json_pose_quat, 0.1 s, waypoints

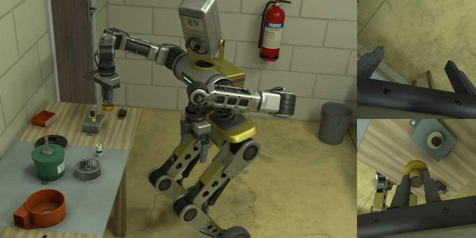R 421 -126 136, 0 0 -100, 29 -96 0, 23. L 331 400 185, 0 0 -100, 0 100 0, 110. Base. Camera 1035 1450 1028, -45 -74 -50, -87 50 5
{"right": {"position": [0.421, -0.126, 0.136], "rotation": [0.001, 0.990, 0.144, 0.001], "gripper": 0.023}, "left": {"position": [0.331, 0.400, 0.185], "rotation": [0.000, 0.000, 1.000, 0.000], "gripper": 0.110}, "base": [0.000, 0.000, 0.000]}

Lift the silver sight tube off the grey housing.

{"right": {"position": [0.399, -0.112, 0.064], "rotation": [0.001, 0.998, 0.062, 0.001], "gripper": 0.000}, "left": {"position": [0.332, 0.400, 0.184]}, "base": [0.000, 0.000, 0.001]}
